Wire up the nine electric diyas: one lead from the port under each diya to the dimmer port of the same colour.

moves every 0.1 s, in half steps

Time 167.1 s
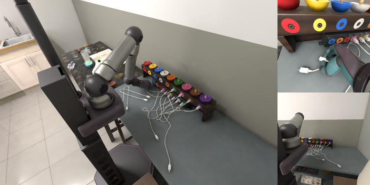C540 R488700503500587550600500501001t518535606i519558607m506543573r490540565l479539558e483573460

R497494497m500500497r500500497
R499486496t503524484i504477483m500500497r500500497l501501498
R503468489501506499500m500500497r500500497l500500498
R509450480503516497500t503524483i505476482m500500497r500500497l500500498
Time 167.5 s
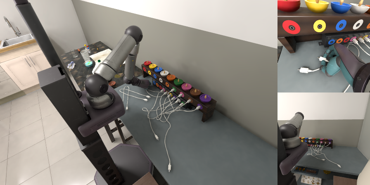C540 R488699503499587550600500501001t518535606i519558608m506544569r490540562l479540556e483571459

R518442467502534493500t503525483m500500497r500500497l500500498
R525444451500552492500
R531456440497568489500m500500497r500501498l500501498
R536468433496578487500
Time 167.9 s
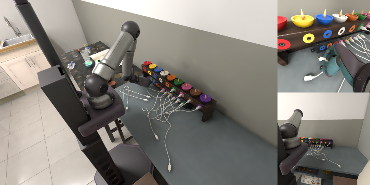C540 R492689496516586548597496476001t518535607i519558609m506544566r491540558l479540553e479565458

R540484429493584487500
R541494430492586486500m500501498r499501499l500501499e507528513
R543508432490582487500
R546516435490574490500
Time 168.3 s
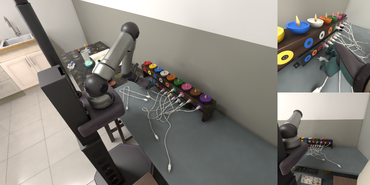C540 R499687486539586534579489440001t518535607i519558609m507544563r490541557l478541552e479568460

R548522446493556493500m500501500r500501499l500501499
R551524460496536496500
R540522476497520497500
R530516488
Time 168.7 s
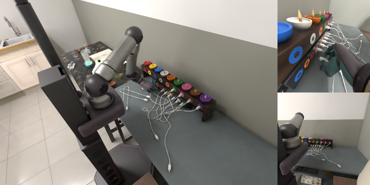C540 R509691477550585517556483419001t518535607i519558609m506545563r490542556l478542551e483574460

hold
R507502499500500500500
hold
hold
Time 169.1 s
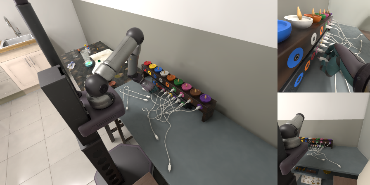C540 R511692477551585516555483418001t518535607i519558609m506545563r490542556l478542551e484575460

hold
R506498503500502500500
R511498506501504499500
R517498509501506499500
R517498509
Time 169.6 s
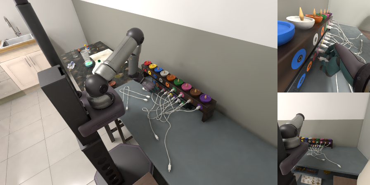C540 R512692477551584515554483417001t518535607i519558609m506545563r490542556l478542551e485575460

R515498507
R511498506
R510498505
R507498504500502500500
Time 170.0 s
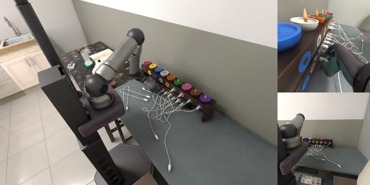C540 R514692479552584515552483417001t518535607i519558609m506545563r490542556l478542551e485576459

R507498504501504499500
R507498504501504499500
R507498504
R506500503500502500500
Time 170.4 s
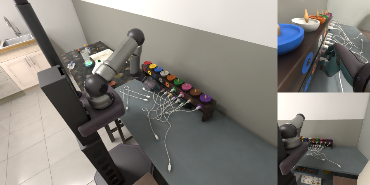C540 R515692480552584514550483415001t517535607i519558609m506545563r490542556l478542551e485576460

hold
hold
R501498501
hold
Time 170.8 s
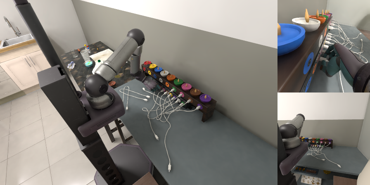C540 R515692480552584513550482415001t517536606i519558609m506545563r490542556l478542551e485576460

R503498503
R507498507501502499500
R511498509
R512498510
R514498509
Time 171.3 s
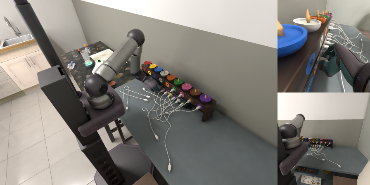C540 R516692480553584513549482414001t517536606i519559609m506545563r490542556l478542551e485577460

R514498509
R513498507
R513500507
hold
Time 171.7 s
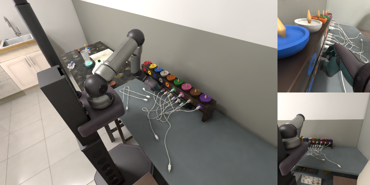C540 R516692481553584513549482414001t516536606i518559609m506545563r490542556l478542551e485577460

hold
R510500505
R506500503500500500500t505519488i504480487r500501500
R503500500t501507497i501492497
R499500499t500499500i500501500r500499500
R497500497t500497500i500503500r500499500
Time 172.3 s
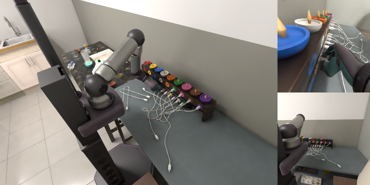C540 R516692481553584513548482414002t515535606i518559609m506545563r490542556l478542551e485577460

Rt500495501i500504500
R496498496t500496501
R494494494t500499500i499503500m500500501r500500501l500500501
R493490493
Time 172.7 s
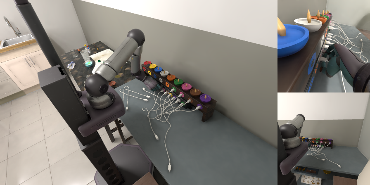C540 R516692481553584513549482414008t515531607i518563609m506545563r490541556l478542551e485577460

R490484493t501500500m500499504r500499502l500499501
R479472484i500500499m500499505l501498505
R465462478501496501500t501499500i500499499m500500506r500499506l500499503
R453456473501484501500m500500506r500499504l501499505
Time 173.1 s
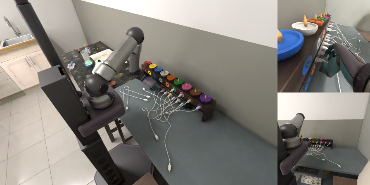C540 R513688479553584513549483415008t516531607i518564608m506544568r490540559l478540555e484573459

R446458474503470503500t501500500m500499505r500500503l501499504
R448468486503448506500t501500500m500500502r500500502
R453478497505432509500m500500502r500500502l500500502
R460486507504420510500r500500502l500500501
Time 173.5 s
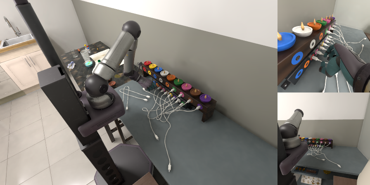C540 R505683477546585527569485429008t517531607i518563608m507544573r490540564l479539559e481564456

R461492512503416511500r500500502
R463498513500414511500
R461504515498412513500
R461508515498412513500r500500501
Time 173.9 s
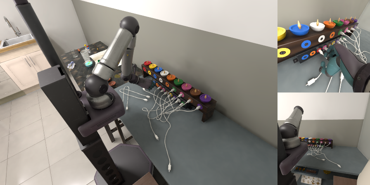C540 R498682480523587544595491469008t517531607i518563608m507544574r490540565l479539559e480558452

R461512515498412513500
R461516515497412511500
R464522515495416510500
R467534518496430507500
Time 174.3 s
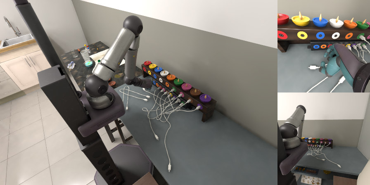C540 R491685483494589546598497517008t517531607i518563608m507544574r490540566l479539559e485556445

R474542519497446506500
R483542519497466503500
R490536515
R493522510
